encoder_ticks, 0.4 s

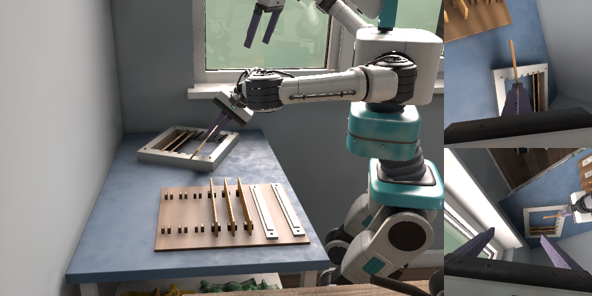R joints 127 35 -89 94 -77 104 -106, 481 -181 388, 33 -9 -94, 26 97 0, 128. L joints 86 26 -96 103 47 -79 -3, 580 81 103, 61 3 -79, 79 6 61, 5. Torso joints 340. Base. Camera 153 1257 572, 28 -88 -38, -95 -31 0
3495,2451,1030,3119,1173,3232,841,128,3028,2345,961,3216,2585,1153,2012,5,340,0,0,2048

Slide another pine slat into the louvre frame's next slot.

3494,2452,1030,3123,1173,3230,843,128,2993,2198,923,3121,2423,1187,2073,0,342,0,0,2048
